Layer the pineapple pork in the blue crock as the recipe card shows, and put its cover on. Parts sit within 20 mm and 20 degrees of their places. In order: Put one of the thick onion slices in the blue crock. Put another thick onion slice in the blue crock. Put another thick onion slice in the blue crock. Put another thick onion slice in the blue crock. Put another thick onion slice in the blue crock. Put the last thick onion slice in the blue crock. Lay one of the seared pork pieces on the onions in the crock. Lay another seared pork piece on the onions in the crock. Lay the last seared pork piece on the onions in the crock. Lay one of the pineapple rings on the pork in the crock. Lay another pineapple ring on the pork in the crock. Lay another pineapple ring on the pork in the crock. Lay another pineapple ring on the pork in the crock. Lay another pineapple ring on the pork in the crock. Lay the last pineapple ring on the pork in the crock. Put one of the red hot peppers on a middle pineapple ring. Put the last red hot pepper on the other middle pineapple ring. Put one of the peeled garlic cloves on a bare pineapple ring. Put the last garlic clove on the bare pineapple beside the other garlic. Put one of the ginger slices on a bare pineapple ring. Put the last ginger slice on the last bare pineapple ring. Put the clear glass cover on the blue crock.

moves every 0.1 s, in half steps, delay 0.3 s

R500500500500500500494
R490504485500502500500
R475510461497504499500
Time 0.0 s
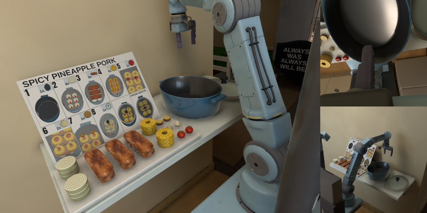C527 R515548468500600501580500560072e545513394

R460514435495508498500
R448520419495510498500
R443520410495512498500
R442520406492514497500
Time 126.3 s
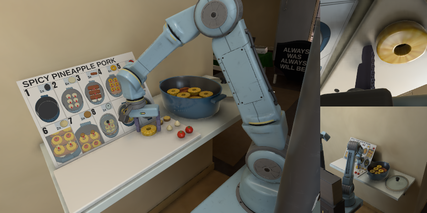C527 R467606404499600492599500487063e531512379

hold
R500490500
R500472500500500500495
R504448509
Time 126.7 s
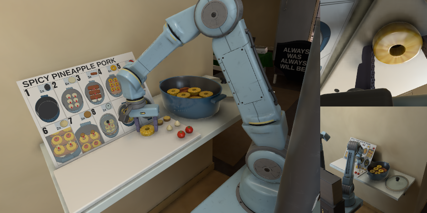C527 R467606404499600492599500487054e531512379

R514428524
R526424545
R537432564
R544446577
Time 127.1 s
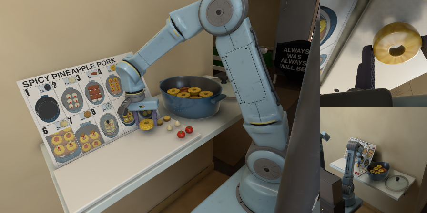C527 R468597406499600492599500487054e533511377

R548460581
R551472587
R551480588
R551486588
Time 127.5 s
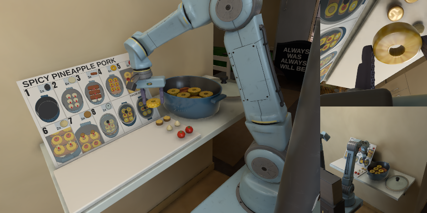C527 R477584420499600492599500487054e540509377

R551492588500500500500
R551498588
R552500590
R552500590
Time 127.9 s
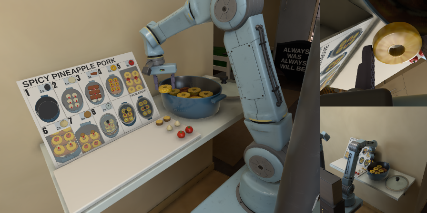C527 R489579439499600492599500487054e542510382

R552502590
R549502583
R540500570
R526500545
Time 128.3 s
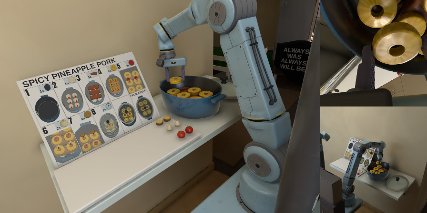C527 R501579458499600491599500487054e542513392

R512500521
hold
hold
hold
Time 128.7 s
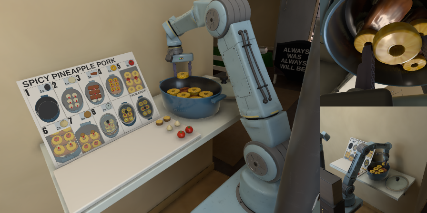C527 R509579471499600491599500487054e542517401

R499526498
R499550498
R499562498e502506513
R501556497
R502544499
